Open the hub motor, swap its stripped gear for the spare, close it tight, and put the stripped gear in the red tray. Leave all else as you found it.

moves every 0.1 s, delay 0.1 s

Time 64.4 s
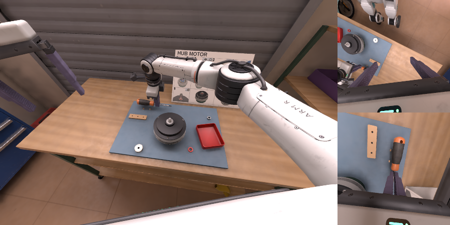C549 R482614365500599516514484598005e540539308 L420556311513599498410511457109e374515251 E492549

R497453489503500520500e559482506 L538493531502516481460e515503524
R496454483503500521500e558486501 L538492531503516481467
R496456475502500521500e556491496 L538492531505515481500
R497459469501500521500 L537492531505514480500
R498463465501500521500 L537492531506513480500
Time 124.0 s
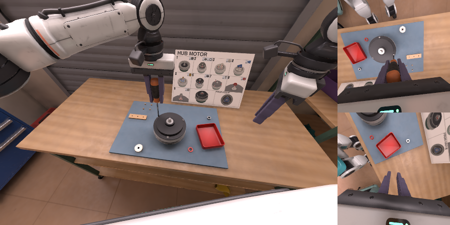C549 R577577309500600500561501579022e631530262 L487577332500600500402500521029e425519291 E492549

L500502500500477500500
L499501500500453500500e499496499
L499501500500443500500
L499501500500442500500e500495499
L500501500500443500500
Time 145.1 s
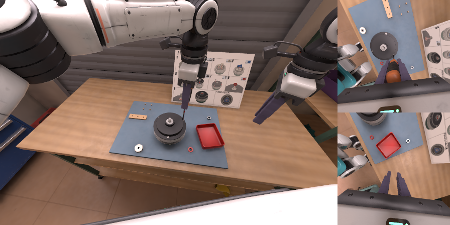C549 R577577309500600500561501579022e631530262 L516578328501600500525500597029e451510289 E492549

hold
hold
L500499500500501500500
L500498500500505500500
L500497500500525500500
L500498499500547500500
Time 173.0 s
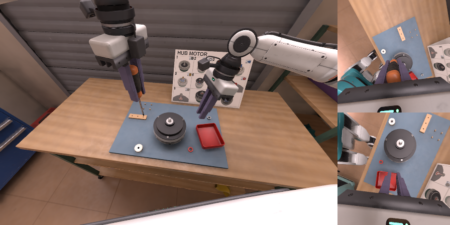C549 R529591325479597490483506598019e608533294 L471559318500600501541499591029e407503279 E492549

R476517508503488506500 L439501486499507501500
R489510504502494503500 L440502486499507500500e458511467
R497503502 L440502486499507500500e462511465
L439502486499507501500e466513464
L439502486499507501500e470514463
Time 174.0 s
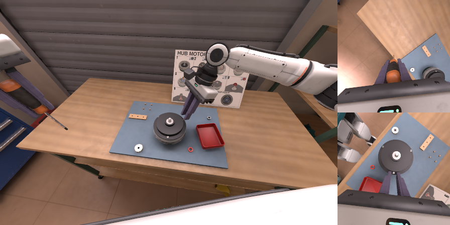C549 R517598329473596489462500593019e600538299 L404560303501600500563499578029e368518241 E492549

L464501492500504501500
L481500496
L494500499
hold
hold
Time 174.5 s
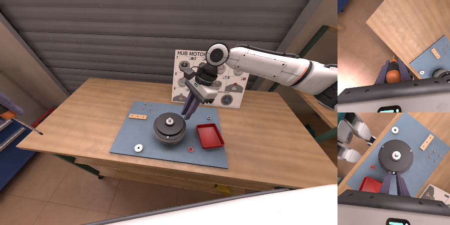C549 R517598329473596489462500593019e600538299 L388561299500600500567500574029e365522233 E492549

hold
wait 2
R500508500
R500516500
R500515500
R500509500
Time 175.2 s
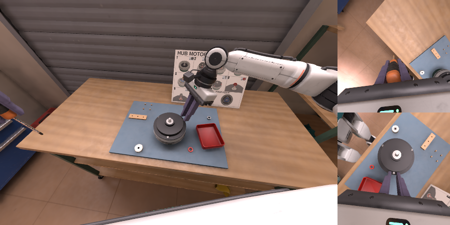C549 R517601329473596489462500593019e600539299 L388561299500600500567500574029e365522233 E492549

R500504500
hold
hold
R500500500500500500497
hold
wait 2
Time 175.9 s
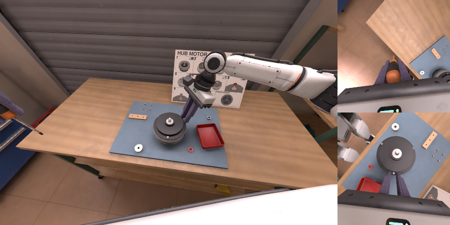C549 R517603329473596489462500593017e600540299 L388561299500600500567500574029e365522233 E492549

hold
R500500500500500500497
hold
R500500500500500500497
hold
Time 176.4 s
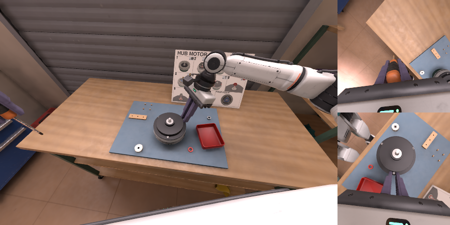C549 R517603329473596489462500593010e600540299 L388561299500600500567500574029e365522233 E492549

R500500500500500500497
hold
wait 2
R500499500
R500498500
hold
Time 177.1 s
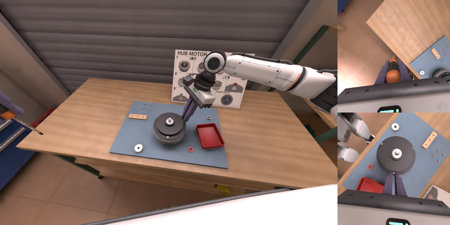C549 R517603329473596489462500593008e600540299 L388561299500600500567500574029e365522233 E492549

R500499500
hold
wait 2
R500491500
R499482500
R493479502500503500500
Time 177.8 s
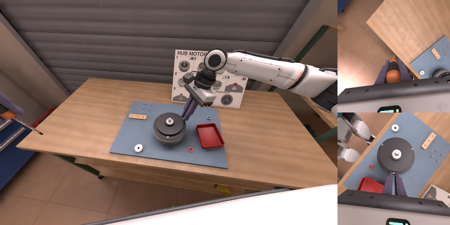C549 R517600329473596489462500593008e600540299 L388561299500600500567500574029e365522233 E492549

R483480504500506499500e488487508
R467484509500511499500 Le500497498
R453489514500515499500
R447494515500517499500
R446497515501517499500
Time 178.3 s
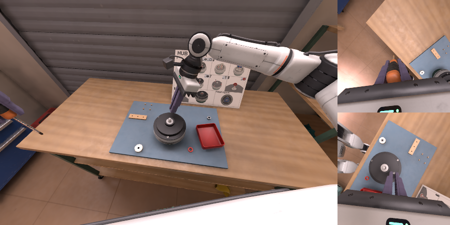C549 R500591334473596494480501598008e589533305 L388561299500600500567500574029e365521233 E492549

R445499516501517499500
R445501516501517500500
R445504516501517501500
R446509516501517501500e448499499
R449517515501517501500e448503496 Le500502501
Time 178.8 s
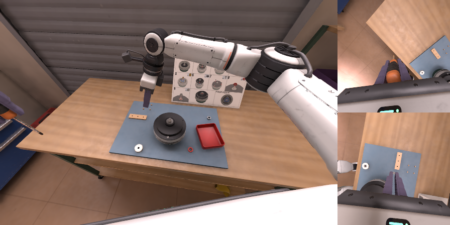C549 R469592342474596502513501599008e559532311 L388561299500600500567500574029e365521233 E492549

R453525514502518501500e451509493
R464537511502517502500
R475545509501516502500
R487541506501512502500
R496531503501506502500
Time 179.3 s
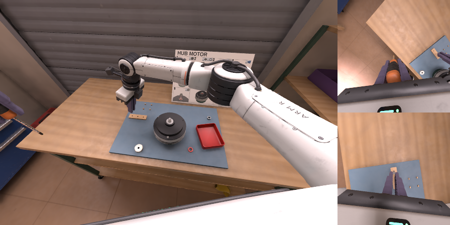C549 R449610348474596511543501590008e534539306 L388561299500600500567500574029e365522233 E492549

R500518501501503501500
hold
hold
hold
hold
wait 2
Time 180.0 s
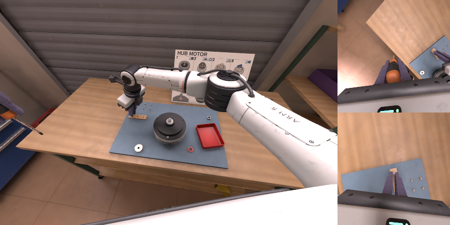C549 R449616348474596514546500589008e533544306 L388561299500600500567500574029e365522233 E492549

R501504500
R501508500
R500506501
R500502500
R500500500
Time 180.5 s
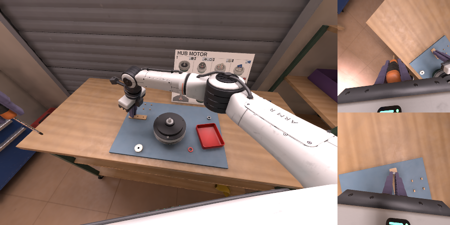C549 R449619348474596513546500589008e533545305 L388561299500600500567500574029e365522233 E492549

hold
R500500500
R500503500
R500505500
R500504500
hold
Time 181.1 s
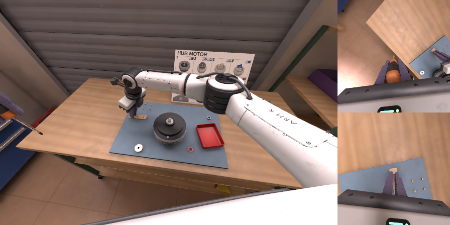C549 R449620348474596513546500589008e533546305 L388561299500600500567500574029e365522233 E492549

hold
R500501500500500500512
hold
hold
hold
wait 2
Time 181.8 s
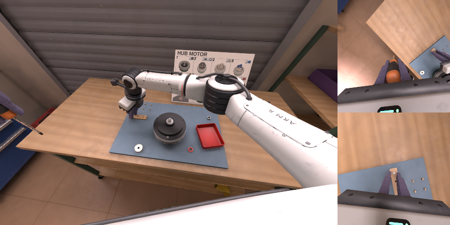C549 R449620348474596513546500589020e533546305 L388561299500600500567500574029e365522233 E492549

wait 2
R501486500500502499500
R502470499499505499500e503481503
R508457493497514499500e508471506
R517453485495523498500
R528460475495526497500
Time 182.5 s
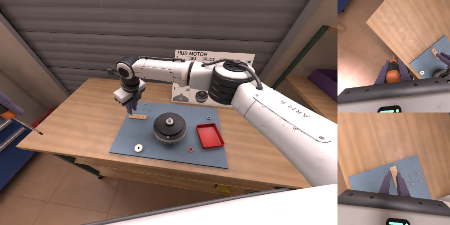C549 R452606346478596515560502580020e535538307 L388561299500600500567500574029e365522233 E492549

R537470466495527498500
R543482460495528498500e538481506
R545491458496528497500e535484503
R546497457496528497500e532488501
R546500457497529497500
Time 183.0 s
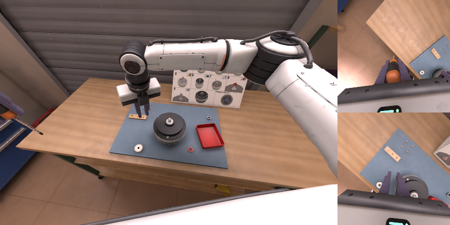C549 R473594326489598517592503539020e553526310 L388561299500600500567500574029e365522233 E492549

R547502457498529497500
R545504458498527498500
R536508466499522498500
R525510476499516498500
R513507487499509498500
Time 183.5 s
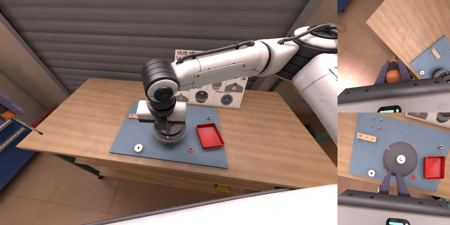C549 R495596306500598518600501492020e568523309 L388561299500600500567500574029e365522233 E492549

R504503496499503499500
hold
hold
hold
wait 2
R500509500
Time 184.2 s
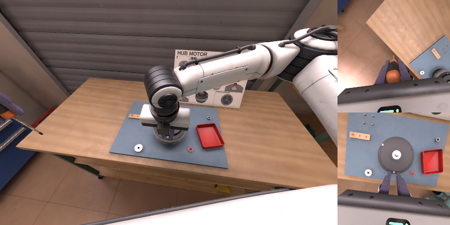C549 R498597304502598517599500487020e569524309 L388561299500600500567500574029e365522233 E492549

R500516500
R500515500
R500509500
R500504500
hold
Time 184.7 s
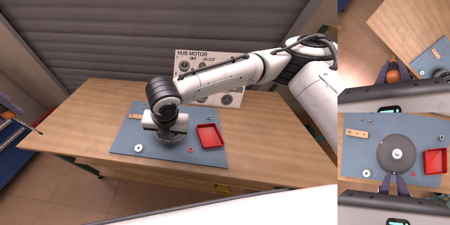C549 R498603304503598517599500487020e568527310 L388561299500600500567500574029e365522233 E492549

hold
R500500500500500500497
hold
hold
R500500499500500500497
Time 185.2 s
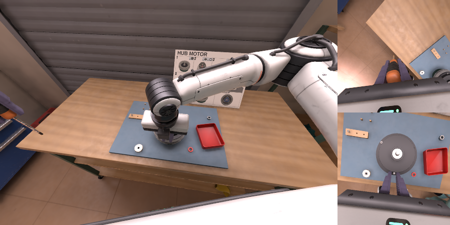C549 R498603304502598517599500487017e568527310 L388561299500600500567500574029e365522233 E492549

hold
R500500500500500500497
hold
R500500500500500500497
hold
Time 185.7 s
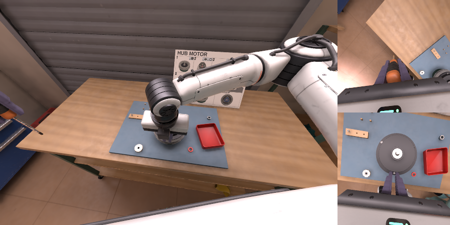C549 R498603304503598517599500487008e568527310 L388561299500600500567500574029e365522233 E492549

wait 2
R501499500
R500498500
R500498500
Re501497500
hold
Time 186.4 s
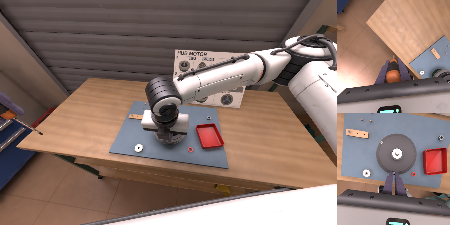C549 R498603304502598517599500487008e568527310 L388561299500600500567500574029e365522233 E492549

hold
hold
R500490500
R499481501500499500500
R494478506499495500500
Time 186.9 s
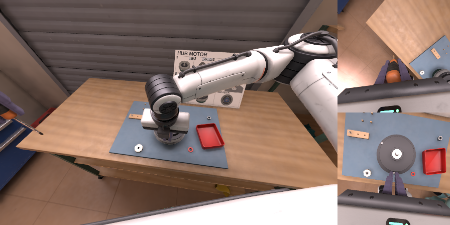C549 R498600304502598517599500487008e569526310 L388561299500600500567500574029e365522233 E492549

R488480514499490500500
R476484526499484500500
R465489536499479500500
R460494541499477500500e472500501
R460498543500476500500
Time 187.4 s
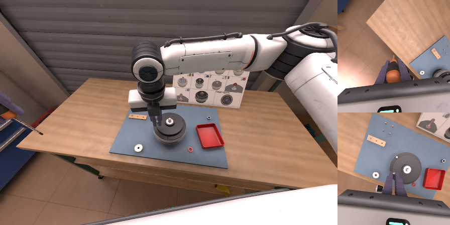C549 R485591317498599515599500515008e563523310 L388561299500600500567500574029e365522233 E492549

R461502543501476501500
R460508542501476501500
R462517540501476501500
R465526537502476501500
R473538529502477502500
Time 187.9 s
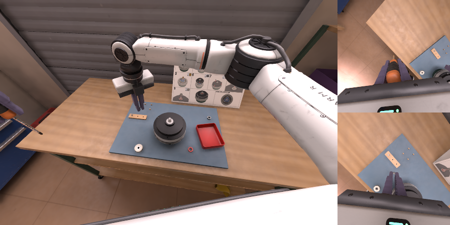C549 R464596340491599511582501557008e543528309 L388561299500600500567500574029e365522233 E492549

R482546519503478502500e479526495
R490543510503484502500e489521497
R496533504502491501500
R499518501501496501500
R500506500
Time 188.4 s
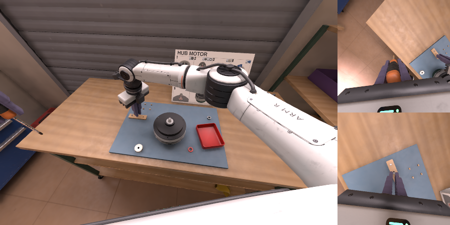C549 R457616347486599510561501579008e533541306 L388561299500600500567500574029e365522233 E492549

R500500500501500500500
R501500500
hold
hold
hold
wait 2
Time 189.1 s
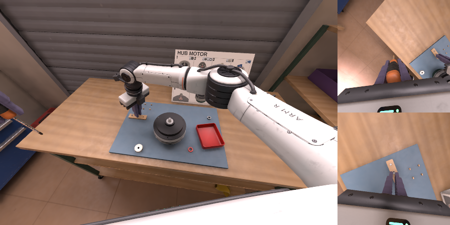C549 R457616347486598511561500579008e533541306 L388561299500600500567500574029e365522233 E492549

R500504500
R500508500
R499506500
R500502500
R500500500
hold
R500501500
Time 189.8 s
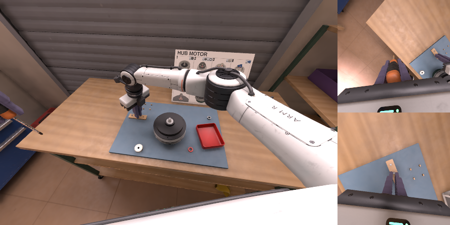C549 R457618347486598511561500579008e533542306 L388561299500600500567500574029e365522233 E492549

R500503500
R500505500
hold
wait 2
R500500500500500500512
hold
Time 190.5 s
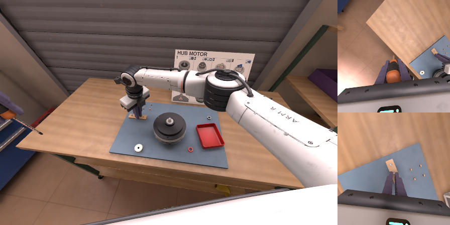C549 R457620347486598511561500579008e532543305 L388561299500600500567500574029e365522233 E492549

hold
hold
hold
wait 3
R500487500499500499500
R501473499498500498500
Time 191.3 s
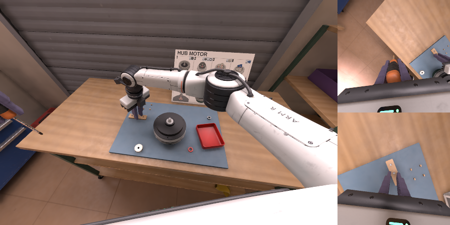C549 R457619347487599510561500579020e532543305 L388561299500600500567500574029e365522233 E492549

R506460497496500494500
R513454494493500490500
R524457487491499488500
R536465481490499488500e506478502
R547480478490500488500e522485508
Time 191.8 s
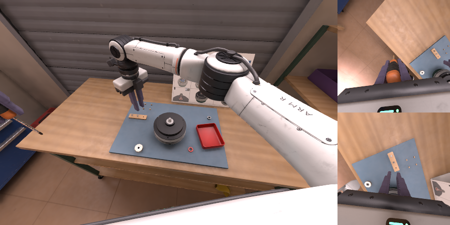C549 R465597343501600499561500580020e528532304 L388561299500600500567500574029e365522233 E492549

R551496477490501488500
R541507481492500490500
R526512487495500493500
R513509493497500496500
hold
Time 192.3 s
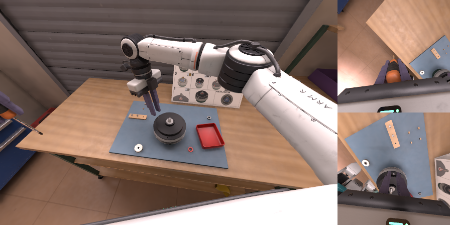C549 R485597333518597486561500579020e539530308 L388561299500600500567500574029e365522233 E492549

hold
hold
hold
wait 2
R500509500
R500517500
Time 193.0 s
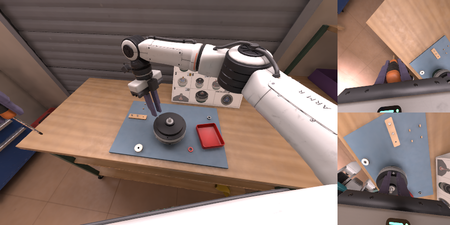C549 R485597333519597485561500579020e539530308 L388561299500600500567500574029e365522233 E492549

R501515500
R500509500
R500504500
hold
hold
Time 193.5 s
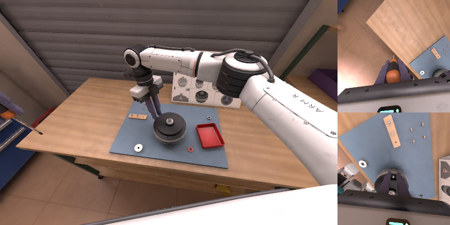C549 R485603333519597485561500579020e539534308 L388561299500600500567500574029e365522233 E492549

R500500500500500499497
hold
R500500500500500500500
hold
R500500500500500500497
hold
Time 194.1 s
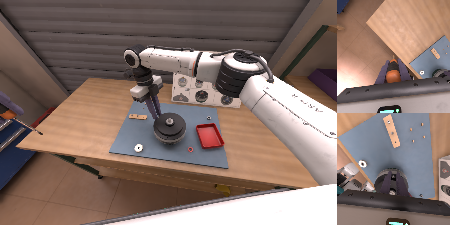C549 R486603333519597485561500579017e539534308 L388561299500600500567500574029e365522233 E492549

R500500500500500500497
hold
R500500500500500500497
hold
hold
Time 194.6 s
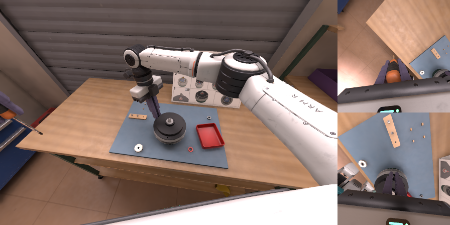C549 R485603333519597485561500579009e539534308 L388561299500600500567500574029e365522233 E492549

R500499500
hold
R500498500
hold
R500499500
